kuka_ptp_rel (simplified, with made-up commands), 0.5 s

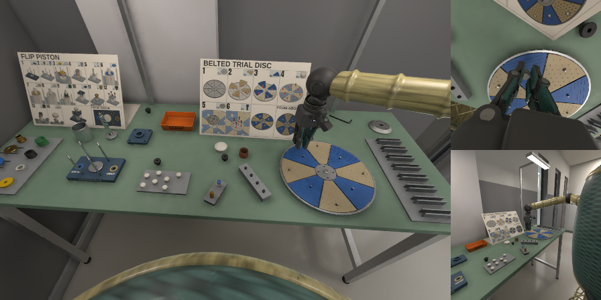R joints 105 36 72 104 -80 -78 42, 725 -86 75, -1 0 -100, 40 -92 -1, 14. Torso joints 605. Base. Head 17 47. Camera 127 22 604, 66 20 -73, 29 -96 0

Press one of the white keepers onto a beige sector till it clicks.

PTP_REL {A1 -1.09, A2 3.28, A3 -0.90, A4 -6.06, A5 -0.48, A6 -0.09, A7 -8.66}
GRIP(0.0)
